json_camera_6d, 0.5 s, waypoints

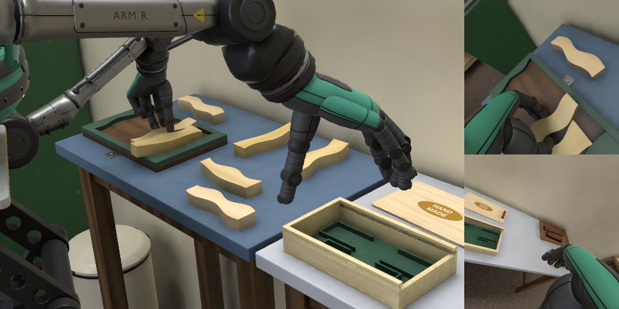R 112 29 805, 8 91 41, 96 -19 22, 96, tips 15 -12 123, 21 106 124, 4 106 125, -13 107 122, -28 104 102. L -136 -57 1584, 25 95 20, 46 7 -89, 33, tips 16 -27 123, 24 -73 126, 7 -77 126, -10 -43 56, -22 -42 51. Base. Camera 638, -8 -91 -41
{"right": {"position": [0.112, 0.029, 0.805], "rotation": [-0.279, -0.378, 0.883, 0.957, -0.186, 0.223], "gripper": 0.096, "thumb": [0.015, -0.012, 0.123], "index": [0.021, 0.106, 0.124], "middle": [0.004, 0.106, 0.125], "ring": [-0.013, 0.107, 0.122], "little": [-0.028, 0.104, 0.102]}, "left": {"position": [-0.136, -0.057, 1.584], "rotation": [0.853, -0.318, 0.414, 0.457, 0.069, -0.887], "gripper": 0.033, "thumb": [0.016, -0.027, 0.123], "index": [0.024, -0.073, 0.126], "middle": [0.007, -0.077, 0.126], "ring": [-0.010, -0.043, 0.056], "little": [-0.022, -0.042, 0.051]}, "base": [0.000, 0.000, 0.000]}

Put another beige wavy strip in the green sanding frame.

{"right": {"position": [0.114, 0.030, 0.805], "rotation": [-0.279, -0.379, 0.882, 0.957, -0.185, 0.223], "gripper": 0.096, "thumb": [0.015, -0.012, 0.123], "index": [0.021, 0.106, 0.124], "middle": [0.004, 0.106, 0.125], "ring": [-0.013, 0.107, 0.122], "little": [-0.028, 0.104, 0.102]}, "left": {"position": [-0.134, -0.056, 1.580], "rotation": [0.855, -0.316, 0.411, 0.452, 0.067, -0.889], "gripper": 0.047, "thumb": [0.016, -0.008, 0.124], "index": [0.024, -0.073, 0.125], "middle": [0.006, -0.071, 0.124], "ring": [-0.010, -0.040, 0.059], "little": [-0.021, -0.040, 0.056]}, "base": [0.000, 0.000, -0.001]}
